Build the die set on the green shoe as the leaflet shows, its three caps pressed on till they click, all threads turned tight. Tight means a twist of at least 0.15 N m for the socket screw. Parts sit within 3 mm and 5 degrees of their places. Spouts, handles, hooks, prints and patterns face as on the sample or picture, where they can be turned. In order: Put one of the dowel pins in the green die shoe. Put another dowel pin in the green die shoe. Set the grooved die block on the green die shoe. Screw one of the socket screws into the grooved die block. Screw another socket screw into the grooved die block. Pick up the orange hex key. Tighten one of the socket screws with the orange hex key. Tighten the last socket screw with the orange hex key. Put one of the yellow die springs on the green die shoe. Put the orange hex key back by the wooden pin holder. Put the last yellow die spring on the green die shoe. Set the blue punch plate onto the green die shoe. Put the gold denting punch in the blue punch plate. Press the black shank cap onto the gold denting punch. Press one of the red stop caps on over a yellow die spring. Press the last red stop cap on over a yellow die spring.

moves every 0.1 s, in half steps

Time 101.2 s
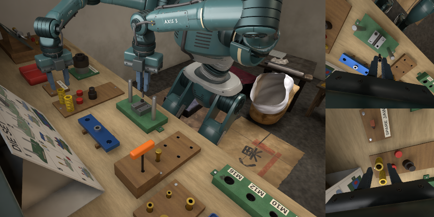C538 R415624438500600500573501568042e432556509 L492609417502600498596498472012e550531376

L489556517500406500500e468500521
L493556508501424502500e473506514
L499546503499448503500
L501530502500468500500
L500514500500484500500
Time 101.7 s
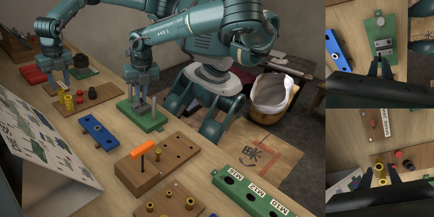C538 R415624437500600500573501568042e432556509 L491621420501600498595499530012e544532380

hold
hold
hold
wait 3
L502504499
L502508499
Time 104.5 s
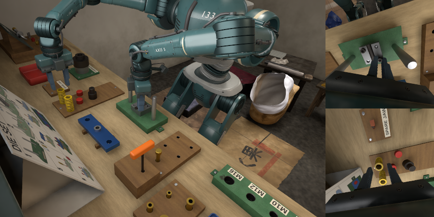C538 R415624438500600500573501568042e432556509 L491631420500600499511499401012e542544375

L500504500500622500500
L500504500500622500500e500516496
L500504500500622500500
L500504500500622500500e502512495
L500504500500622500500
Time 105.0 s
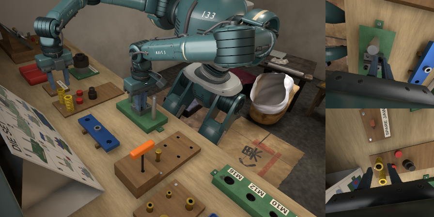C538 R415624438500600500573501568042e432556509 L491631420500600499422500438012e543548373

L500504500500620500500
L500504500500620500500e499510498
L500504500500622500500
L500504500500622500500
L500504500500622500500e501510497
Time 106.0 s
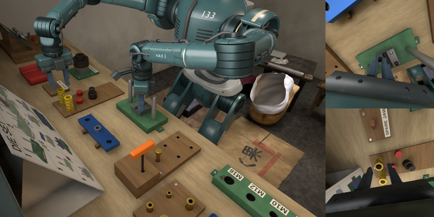C538 R415624438500600500573501568042e432556509 L491631420501600499510501599012e544554371

L500504500500572500500
L500504500500528500500
Le500498500
hold
hold
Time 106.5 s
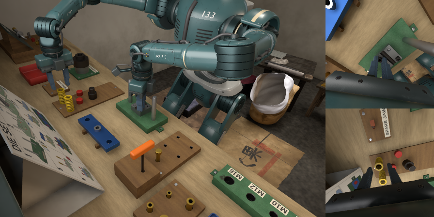C538 R415624438500600500573501568042e432556509 L491631420500600499531501595012e544554371

L498502501500450500510
L498502501500400500500e497492504
L497502499500380500500
L500500500500380500500e499488503
L500500500500380500500
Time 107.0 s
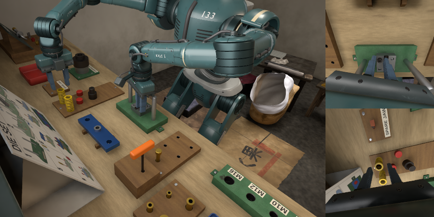C538 R415624438500600500573500568042e432556509 L491631420501600499453501589022e543553371

L500498500500378500500
L500500500500378500500e501488502
L500500500500380500500
L500500500500380500500
L500500500500380500500e497486506
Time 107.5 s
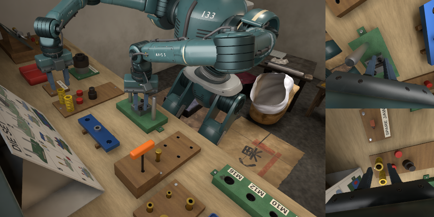C538 R415624438500600500573500568042e432556509 L491631420501600499401500485022e543551372

L500500500500380500500
L500500500500380500500
L500500500500378500500e497486506
L500500500500380500500
L500500500500380500500
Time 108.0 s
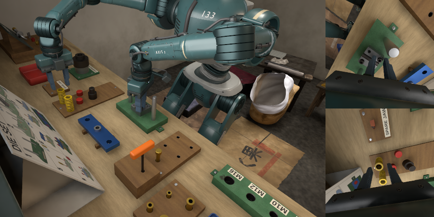C538 R415624438500600500573501568042e432556509 L491631420500600499460499408022e543547373

L501500502500380500500e496484509
L500500500500380500500
L500500500500380500500e497482508
L500500500500378500500
L500500500500378500500e497480511
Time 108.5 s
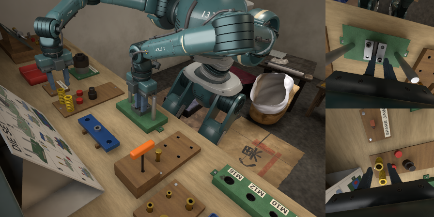C538 R415624438500600500573501568042e432556509 L491631420501600498573498432022e542543376

L500500500500380500500
L502500499500380500500e497480511
L500500500500380500500
L500502500500394500478e496480513
L498500501500478500500
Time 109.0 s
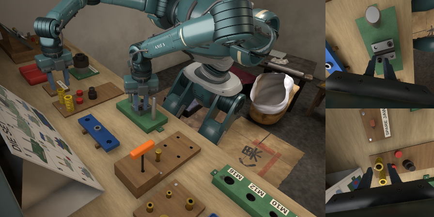C538 R415624438500600500573500568042e432556509 L491632420501600498597499524017e540538379

L500500500500568500500
L502500499500612500500e506520486
L500500500500622500500
L499500498500622500500e505518488
L499500498502620499500
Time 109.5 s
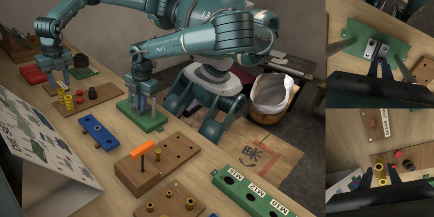C538 R415624438500600500573501568042e432556509 L491631420501600498570498429012e541542376

L499500498500620500500e503516492
L500500500500620500500
L500500500500620500500e504514491
L498500501500620500500
L498500501500622500500e502512495
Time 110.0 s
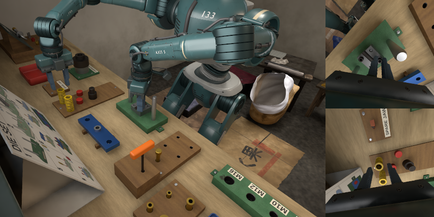C538 R415624438500600500573501568042e432556509 L491631420501600498467499406012e542547374

L498500501502622499500
L498500501500620500500e503512494
L498500501500620500500
L498500501500622500500e501508497
L498500501502622499500
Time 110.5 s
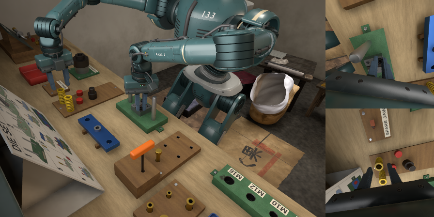C538 R415624437500600500573501568042e432556509 L491631420501600498401500489012e543550372

L499500503502620499500e501510497
L499500503500620500500
L499500503500622500500e501508497
L501500502502622499500
L501500502502620499500e503508496
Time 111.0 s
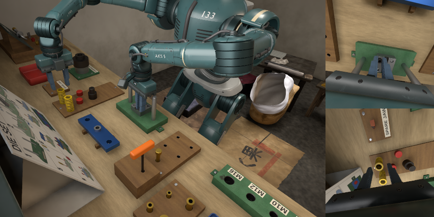C538 R415624438500600500573500568042e432556509 L491631420501600499447502585012e543553371

L501500502500620500500
L501500502500620500500e503508496
L500500500502612499500
L500500500502570499500
L502500499500526500500
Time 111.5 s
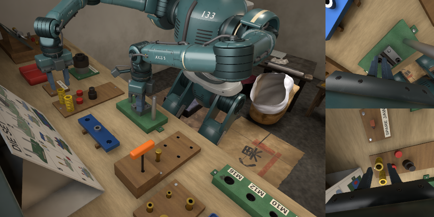C538 R415624438500600500573501568042e432556509 L491631420501600499529501596012e544555371

hold
hold
L502500499500450500510e499490503
L502498499500400500500
L500498500500380500500e499488503
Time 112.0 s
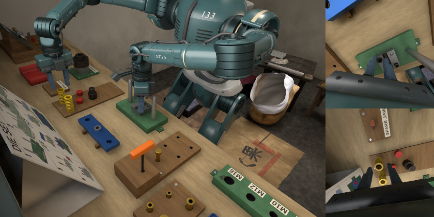C538 R415624438500600500573500568042e432556509 L491631420500600499485501599022e544554371

L498498501500380500500
L498500501500380500500e497490504
L500500500500380500500
L502500499500378500500e499492503
L500500500500380500500
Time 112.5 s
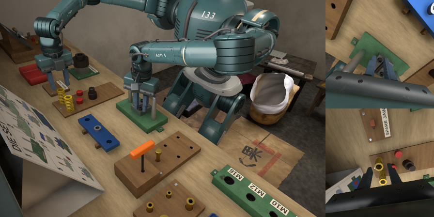C538 R415624438500600500573501568042e432556509 L491631420500600499404501529022e543552372

L500500500500380500500e497486506
L500500500500378500500
L500500500500380500500
L500500500500380500500e495488507
L500500500500380500500
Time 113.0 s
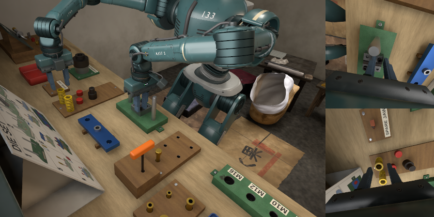C538 R415624437500600500573500568042e432556509 L491631420501600499424500435022e543549373

L500500500500380500500e498484505
L500500500500380500500
L500500500500378500500e498486505
L500500500500378500500
L500500500500380500500e497482508
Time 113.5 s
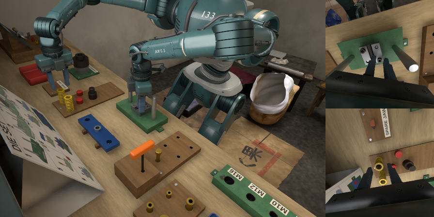C538 R415624438500600500573501568042e432556509 L491631420501600498536498407022e542545374

L500500500500380500500
L500500500500380500500e497480511
L500500500501380502500
L500500500500380500500
L500500500500380500500e494478514
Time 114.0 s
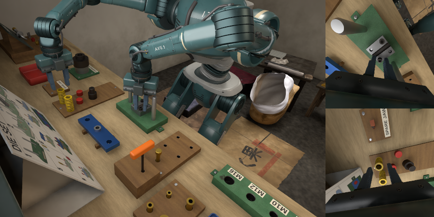C538 R415624438500600500573500568042e432556509 L491631420501600499598499481022e541540377

L500500500500396500478
L501500502500478500500
L501502502500568500500
L500502500500612500500e503518489
L500502500500622500500
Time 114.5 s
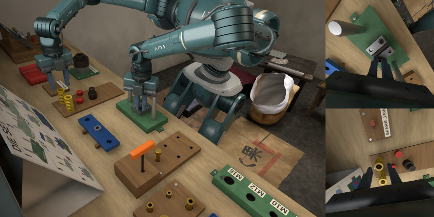C538 R415624438500600500573501568042e432556509 L491631420501600498594499467012e541540377

L500502500500622500500
L500502500502622499500e503518489
L500502500502620499500
L500502500500620500500
L500502500500620500500e502514495
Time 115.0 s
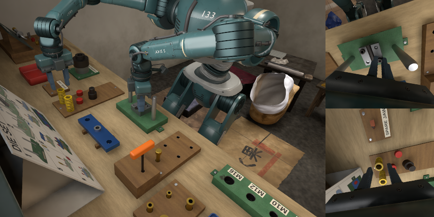C538 R415624438500600500573501568042e432556509 L491631420501600499522499402012e542545374

L500502500500620500500
L500502500500620500500
L500502500500622500500e502514495
L500502500500622500500
L500502500500620500500e503512494
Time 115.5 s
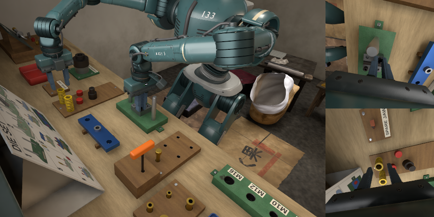C538 R415624438500600500573501568042e432556509 L491631420501600499415500447012e543549373

L500502500500620500500
L500502500500622500500e501510497
L500502500500622500500
L500502500500620500500e501508497
L500502500500620500500
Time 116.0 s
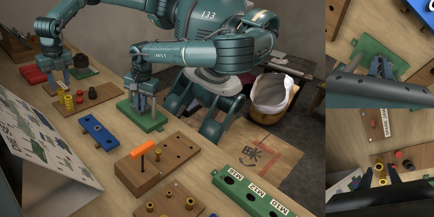C538 R415624438500600500573501568042e432556509 L491632420500600499415501553012e543552372

L500502500500620500500
L500502500500620500500e498508501
L500502500500620500500
L500502500500622500500
L500502500500614500500e501508497
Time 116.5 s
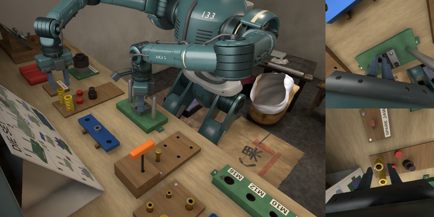C538 R415624438500600500573500568042e432556509 L491632420500600499511501599012e544555371

L500502500500570500500
L500502500500526500500
hold
hold
L500500500500498500512
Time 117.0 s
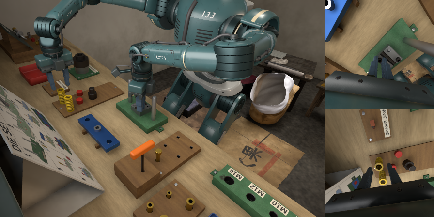C538 R415624438500600500573501568042e432556509 L491632420500600499532501595012e544555371

L500496500
L499482498
L501464493500494500500
L504448473500468500500
L507436453500440500540e541460488
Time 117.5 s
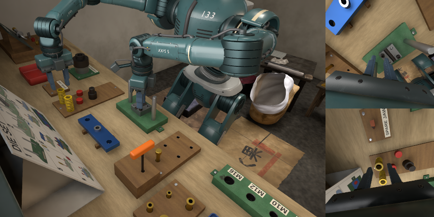C538 R415624438500600500573501568042e432556509 L491623416500600499516501599028e547551370

L511422434500414500540e553452486
L513412421500400500540e562452486
L513408417500396500540e562454490
L512410415499394498533e556458496
L511422413499392498500e549464499
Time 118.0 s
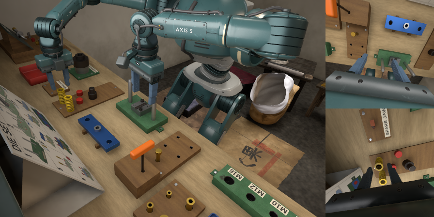C538 R415624438500600500573500568042e432556509 L494602397501600499437501578069e562539366

L511440409500394500500e542474498
L508468403500394500500e533486499
L507492400500394500500e521494498
L503520397499394498500
L499538394497398499500
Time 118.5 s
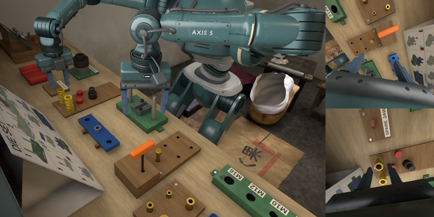C538 R415624438500600499573501568042e432556509 L495596368501600499402501479084e570536365

L500546405500410500500
L501540423500426500500e493516495
L500528448498450501500
L500516469498470501500
L499508485498486501500
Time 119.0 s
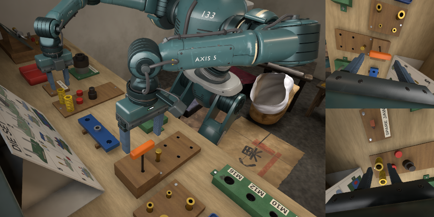C538 R415624438500600500573501568042e432556509 L495604352501600499426500433084e569541364

hold
L500500500
hold
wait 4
L500510500
L502520499502502499500
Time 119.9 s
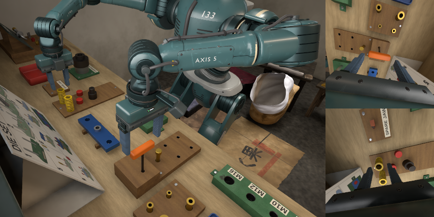C538 R415624438500600500573501568042e432556509 L495604352501600499426500433084e569541364

L502530499
L500530500
L500528500
L500520500500500500460
L500510500500500500460
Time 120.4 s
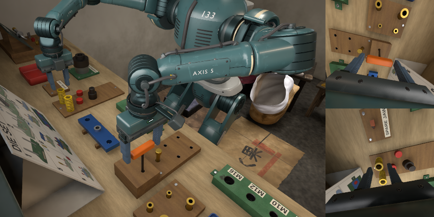C538 R415624438500600500573501568042e432556509 L495611352501600499425501434084e569545363

L500502500500500500460
L500500500500500500460
L500500500500500500490
L500500500500500500490
L500500500500500500490
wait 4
L500484500
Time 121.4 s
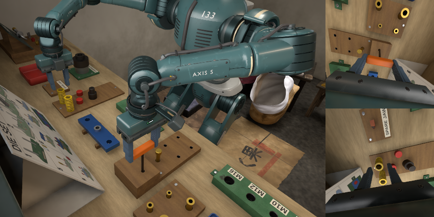C538 R415624438500600500573500568042e432556509 L495612352501600500425501434069e569545363

L500466500e501480506
L500448500
L499440503500498500500
L498444514500486500500
L496452531499470498500
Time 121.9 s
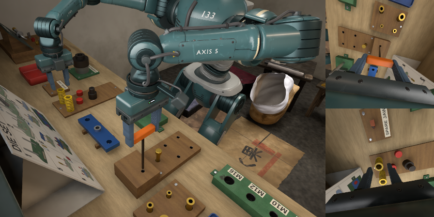C538 R415624437500600500573500568042e432556509 L495598354501600499430500428069e569539364

L493452560499442498500e498460519
L493448587500418500500e499448525
L493444603500404500500e498442530
L493446607500396500500e492442536
L491458608500394500500e487442540
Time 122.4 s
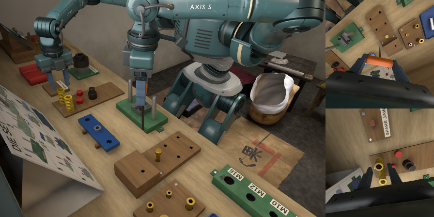C538 R415624438500600500573500568042e432556509 L494584378501600498504498400069e569526372

L494474609500394500500e485444544
L497494612502394499500e482448548
L500512613502394499500e479452551
L501528614500394500500e473452557
L501540614500394500500e467454567
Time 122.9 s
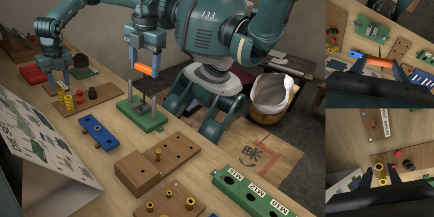C538 R415624437500600500573500568042e432556509 L494586405502600498580497440069e563511385

L503546614501394502500e462456578
L503544609501398502500
L503538593500412500500e462480561
L501532576500426500500e464500530
L501522554503448501500e472510508
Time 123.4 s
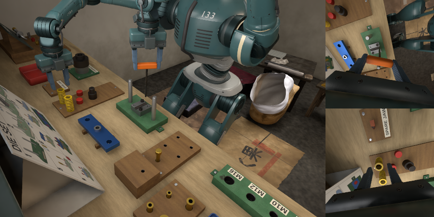C538 R415624438500600500573500568042e432556509 L495598433502600498596498526069e552504403

L501512533503468501500e483510498
L499504516500486500500e491508496
L499502503500496500500e495504498
hold
hold
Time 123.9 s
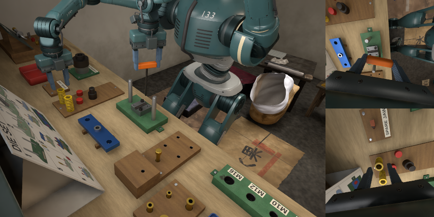C538 R415624438500600500573501568042e432556509 L495599436502600499593499536069e550505402

L500500500
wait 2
L495500491
L491500482
L487498480498500501500
L487500480
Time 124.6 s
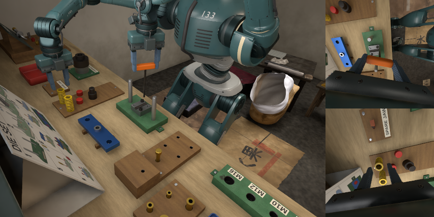C538 R415624437500600500573500568042e432556509 L493599433501600498593499536069e550506401

L494506488
L497510495
L500510500
L500510500500508500500
L500510500500548500500
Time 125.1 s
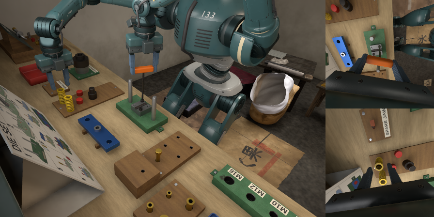C538 R415624438500600500573501568042e432556509 L492601431501600498594500535069e549508400

L499510498500590500500e492532463
L499510498500612500500e490538458
L496508497501616497500e489542456
L497504499499616498500e489542461
L497504499500616500500
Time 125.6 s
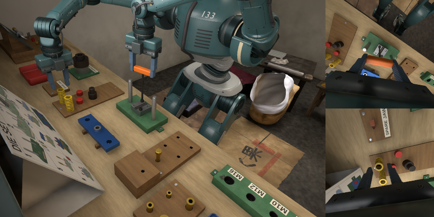C538 R415624438500600500573501568042e432556509 L492602431501600498581498441069e546517390

L497504499500616500500e491538469
L497502499501616497500
L496502502499618498500e491534478
L498502501500616500500
L498502501500616500500e493534481
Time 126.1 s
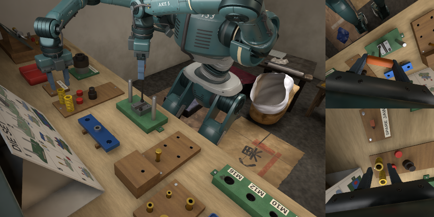C538 R415624438500600500573501568042e432556509 L491602432501600498486498401069e544527383

L499502503500616500500
L499502503500616500500e491530487
L499502503500616500500
L501502502500616500500e494528488
L501502502500616500500
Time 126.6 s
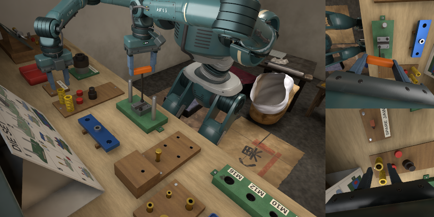C538 R415624438500600500573501568042e432556509 L491602433501600498410500455069e542535379

L501502502500616500500e494528489
L503502501500618500500
L503502501501620502500e498522492
L503502501498614501500
L501502502498574501500
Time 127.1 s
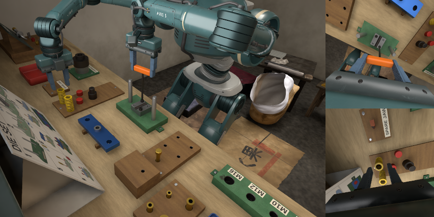C538 R415624438500600500573501568042e432556509 L491602433501600499421501562069e541542377

L500502500498532501500
L498502501
hold
hold
L499498503498504501500
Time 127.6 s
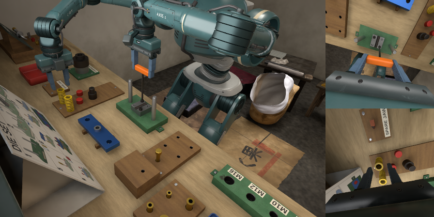C538 R415624437500600500573501568042e432556509 L491602433501600499428501569069e541543376

L499494503498498501500
L499484503498498501500
L498476501500492500500
L497474499501454502500
L496476497499412503500e510468506
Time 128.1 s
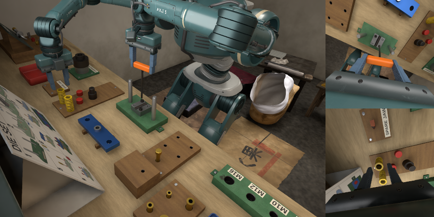C538 R415624438500600499573501568042e432556509 L491598433500600499413500549069e541541377

L498498492500390500500e511468508
L498502488502386499500e511472508
L499502485500386500500e512476505
L498502483500386500500e513476504
L499500480500386500500e513476504
